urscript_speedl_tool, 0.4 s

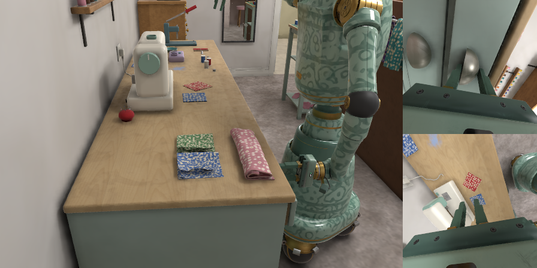R 80 173 1653, -26 97 0, 95 26 -17, 20. L 273 646 970, -100 -1 -8, 1 -100 -1, 37. Base. Camera 686, 0 46 89, 100 0 0

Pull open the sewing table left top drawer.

speedl(in_tool([0.000, 0.000, 0.000, 0.00, 0.00, 0.00]), a=5) # right
rq_move(209) # right
speedl(in_tool([0.000, -0.001, -0.032, 0.00, 0.00, 0.00]), a=5) # left
rq_move(254) # left
set_base([0.000, 0.000, 0.000])
